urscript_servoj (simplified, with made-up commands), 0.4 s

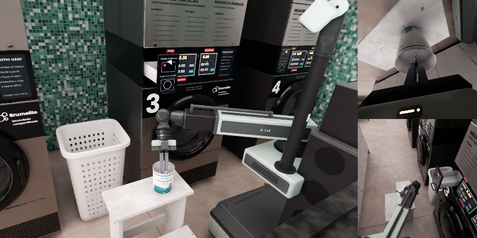R joints -57 121 34 -97 -99, 267 589 618, -53 21 -82, -37 -93 0, 7. Torso joints 329. Camera -522 1054 1331, 75 -50 -43, -52 -85 8
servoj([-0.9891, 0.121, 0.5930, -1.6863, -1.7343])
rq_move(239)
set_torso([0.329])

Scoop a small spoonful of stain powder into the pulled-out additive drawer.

servoj([-0.9884, 0.121, 0.5956, -1.6874, -1.7345])
rq_move(254)
set_torso([0.356])
